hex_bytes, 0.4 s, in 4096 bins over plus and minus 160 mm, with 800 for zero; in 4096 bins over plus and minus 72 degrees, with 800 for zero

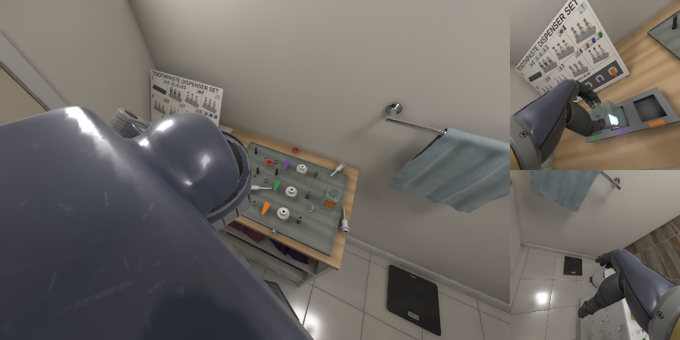R 513 431 -177, 0 100 0, 80 0 60, 96, tips 15 -12 123, 21 106 124, 4 106 125, -13 107 122, -28 104 102. L -351 579 557, -3 100 1, -28 1 -96, 30, tips 16 -23 125, 24 -67 125, 6 -67 126, -10 -43 56, -22 -42 51. Base. Head 58 53. Camera 720, 0 80 60, 100 0 0

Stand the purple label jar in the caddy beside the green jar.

8117FF7FA8008008000008008008008008008008008008008008008008008008007F57F57B9800800800D738008008008008008008008008008008008008008008008017FB800800800
